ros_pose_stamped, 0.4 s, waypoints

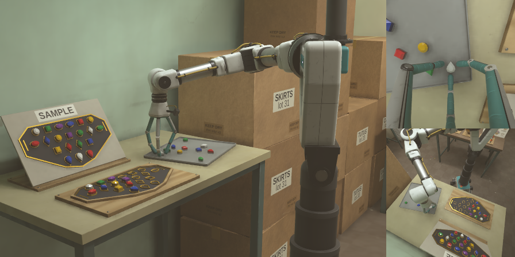R 563 -493 18, 0 0 -100, 82 57 0, 34, tips 0 -24 199, 20 11 199, -20 12 199. Base. Camera 156 1377 569, 14 -96 -23, -99 -15 0
pose: {position: {x: 0.5627, y: -0.4935, z: 0.0176}, orientation: {x: -0.465, y: -0.885, z: -0.001, w: 0.002}}
gripper: {position: 0.0336}
thumb: {thumb_x: 0.0000, thumb_y: -0.0236, thumb_z: 0.1990}
index: {index_x: 0.0197, index_y: 0.0112, index_z: 0.1992}
middle: {middle_x: -0.0202, middle_y: 0.0117, middle_z: 0.1992}
base: {forward: 0.0000, left: 0.0000, turn_left: 0.000}

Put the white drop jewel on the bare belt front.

pose: {position: {x: 0.5624, y: -0.4928, z: 0.0179}, orientation: {x: -0.465, y: -0.886, z: -0.001, w: 0.001}}
gripper: {position: 0.0183}
thumb: {thumb_x: 0.0000, thumb_y: -0.0136, thumb_z: 0.1990}
index: {index_x: 0.0106, index_y: 0.0062, index_z: 0.1992}
middle: {middle_x: -0.0112, middle_y: 0.0067, middle_z: 0.1992}
base: {forward: 0.0000, left: -0.0001, turn_left: 0.000}
